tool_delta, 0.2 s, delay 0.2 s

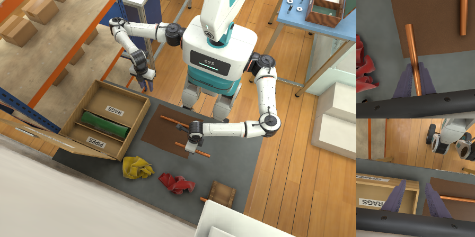R -201 1034 658, 0 100 0, 92 0 -38, 49. L 56 1107 309, -2 100 -6, 38 6 92, 17. Base. Camera 1983, -2 91 41, 100 2 0

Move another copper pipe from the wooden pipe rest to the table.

R500500500 L576551500493500501483 B500500500
